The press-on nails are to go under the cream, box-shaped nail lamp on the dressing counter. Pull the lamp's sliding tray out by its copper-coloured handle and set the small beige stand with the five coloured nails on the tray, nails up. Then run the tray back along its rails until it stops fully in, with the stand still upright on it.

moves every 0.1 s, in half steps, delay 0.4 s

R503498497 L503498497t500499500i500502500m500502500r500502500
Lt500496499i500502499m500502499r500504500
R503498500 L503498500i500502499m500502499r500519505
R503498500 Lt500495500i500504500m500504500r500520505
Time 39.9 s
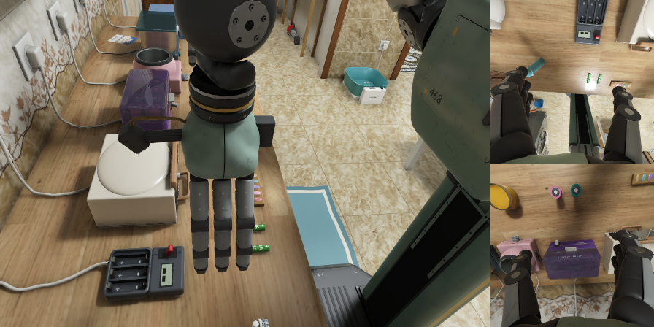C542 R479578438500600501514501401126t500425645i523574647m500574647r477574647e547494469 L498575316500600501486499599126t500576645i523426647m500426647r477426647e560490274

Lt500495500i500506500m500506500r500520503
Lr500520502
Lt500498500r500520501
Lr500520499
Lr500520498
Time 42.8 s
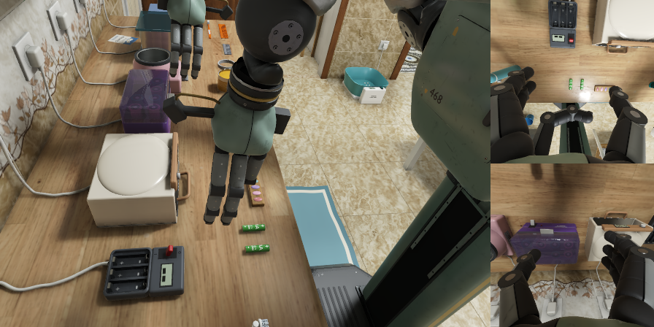C542 R467582420485598489530494405095t500441645i523553646m500553646r477553646e542497466 L500582339480598507490491599117t500570645i523435646m500435646r477523610e556494276

R462516437489486518500t500501500i500497500m500497500r500497500 L505534590507504520500r500499494
R462520437489486518500t500513500i500490500m500490500r500490500 L504538588506502522500
R465522440488486516500t500501499i500499500m500499500r500499500 L501540585505502520500e473522581
R465526440488486516500t500503499 L498542582507504520500e477526579
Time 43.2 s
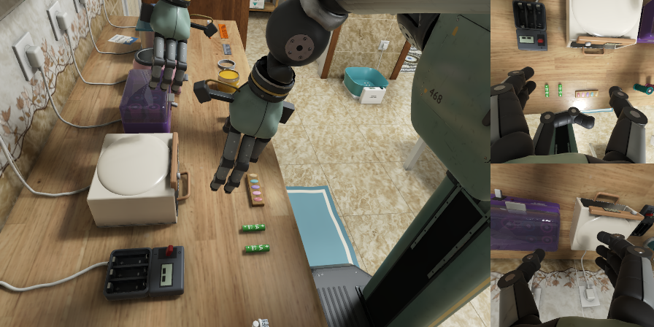C542 R459584408476595480540491409080t500448645i523545646m500545646r477545646e538500464 L500588357467594511493486599117t500570645i523435646m500435646r477523603e551495285

R468530443491484516500i500504500m500504500r500504500 L496546573507504520500
R474534453491486516500 L494546556506504519500
R482532465491488516500 L491544541506502519500
R491528481492490512500 L490536522505502514500
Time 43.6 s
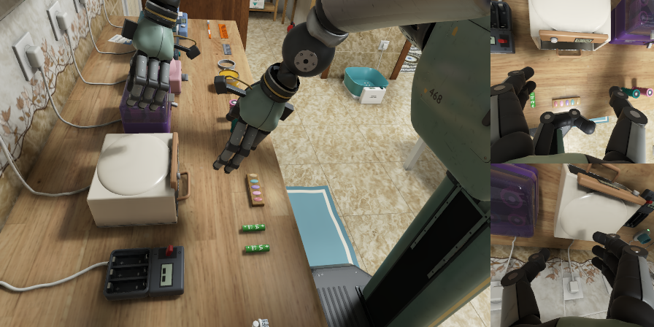C542 R450589394468590469551489414066t500456645i523539647m500539647r477539647e533505461 L501597377454587516498481598117t500570645i523435646m500435646r477522597e545499301

R499518493494492508500e494530514 L492526509504502510500
R503508497497496505500 L497512500
L500502497500500503500
L503498497
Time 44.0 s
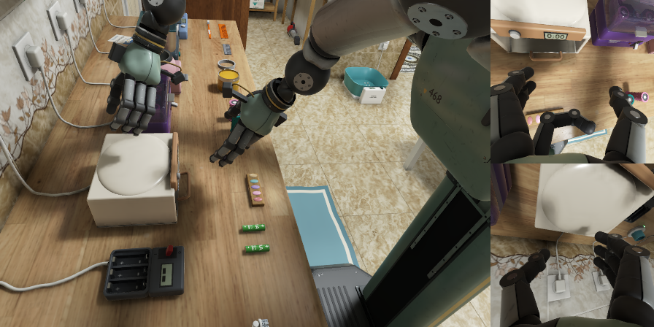C542 R443597383461582459562490422070t500455645i523543647m500543647r477543647e528513459 L498608392442578521503476597117t500570645i523435646m500435646r477522597e540508317

hold
hold
hold
hold
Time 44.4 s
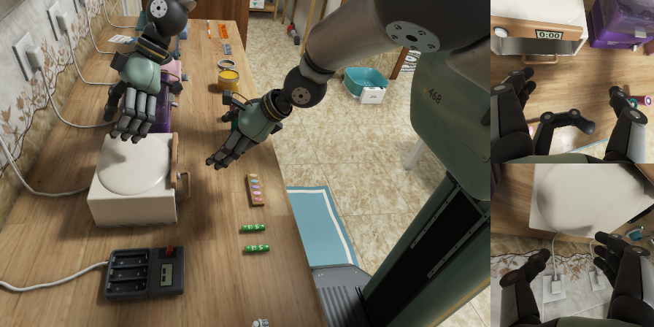C542 R443599382460580456564490424070t500455645i523543647m500543647r477543647e528515461 L497611393439576522505475597117t500570645i523435646m500435646r477522597e539510317

hold
R503504500 L487510498
R501514501 L469522495
R500522503 L452536495
R501522501 L441544494501500501500
R501522501 L445546496
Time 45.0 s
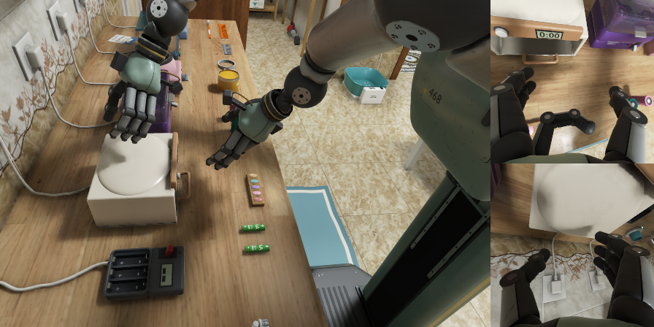C542 R443600383460580456564490424070t500455645i523543647m500543647r477543647e528516461 L495611393439576522505476597117t500570645i523435646m500435646r477522597e539511318

R503518500 L456540496e485546495
R504512499 L466534495e484552488
R504510499 L475528493e487546488
R503508497 L485518495e495524494
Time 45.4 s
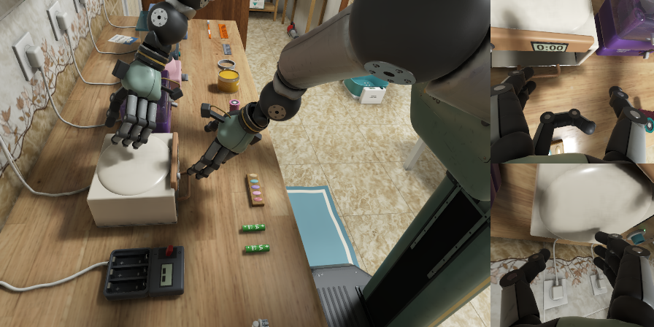C542 R443604383460580456564490424070t500455645i523543647m500543647r477543647e527518461 L485620392439576522505475597117t500570645i523435646m500435646r477522597e536517317

R501506499 L492510497
hold
hold
hold
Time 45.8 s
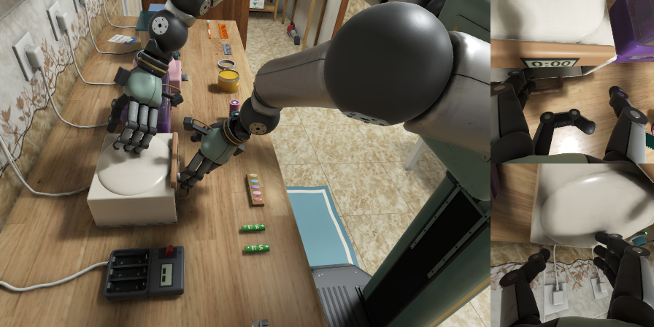C542 R443607383460580456564490424070t500455645i523543646m500543647r477543647e526519461 L477627391439576522505475597117t500570645i523435646m500435646r477522597e533527315

R504508499 L508498500
R504512499 L517498501
Ri500499501 L527498503
L539500505m500499501
L551500506
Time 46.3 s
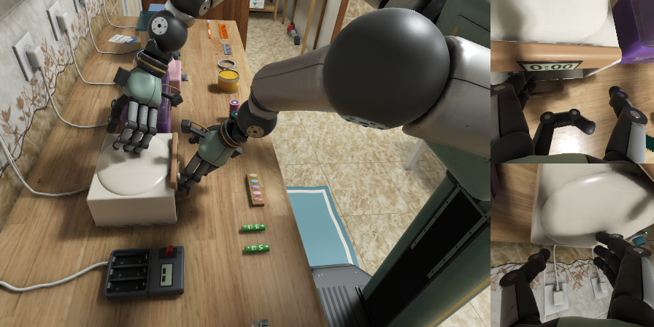C542 R442608383460580455564489424070t500455645i523544646m500543647r477543647e526520461 L476628391439576523505475597117t500570645i523435646m500435646r477522597e533528316

L560500508m500499501
L565500509
Ri500498502 L565500509
Ri500497502 L563500508m500501499
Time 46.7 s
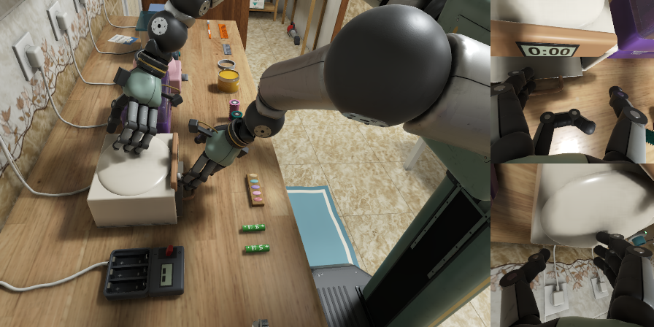C542 R442608383460580455564489424070t500455645i523544646m500543647r477543647e526520461 L481628392438575523505475597118t500570645i523435646m500434646r477522597e533527316

L560500508m500501498
L552502507m500499497
Ri500497501 L542500505m500500498
L531500502
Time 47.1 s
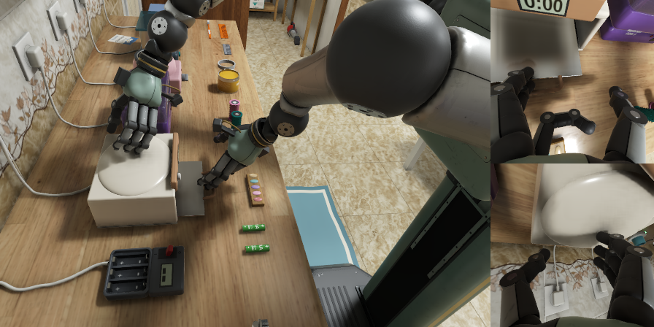C542 R443608383460580455564489424070t500455645i523544646m500543647r477543647e526520461 L495628394438575523506475597119t500570645i523435646m500433647r477522597e534526319

L523500501m500501501e497512500
Ri500496501 Lm500502503
Lm500506504
Lm500506504
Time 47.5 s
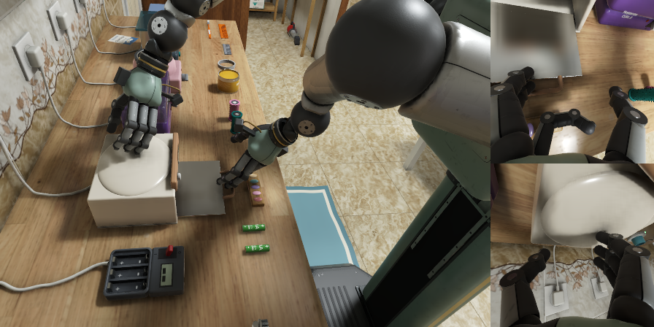C542 R443608384461580455564488424070t500455645i523544647m500543647r477543647e526520461 L503628395438575523506475597118t500570645i523435646m500434645r477522597e534526322

Lm500504503
L504500502m500502501
L499494501m500501499
L497488500m500497497
